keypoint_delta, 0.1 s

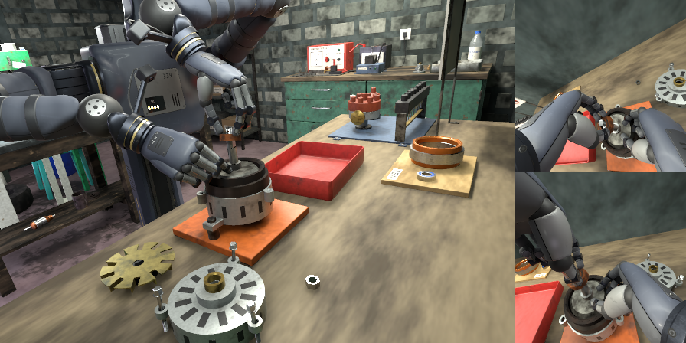R -87 207 557, 60 66 46, 62 -1 -79, 7, tips 16 31 124, 15 63 125, 6 44 74, -10 40 66, -21 39 60. L -67 138 574, 1 100 -1, -96 1 29, 20, tips 15 -29 124, 24 -65 125, 6 -64 125, -10 -40 66, -21 -39 60. Camera 345, -3 37 93, 100 9 0

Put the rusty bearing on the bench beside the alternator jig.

R501509499495502502500502495t491497499i498501500m500500499r500500500l500500500 L501504497494500503503500500t500500500i500500500m500499501r500500500l500500500
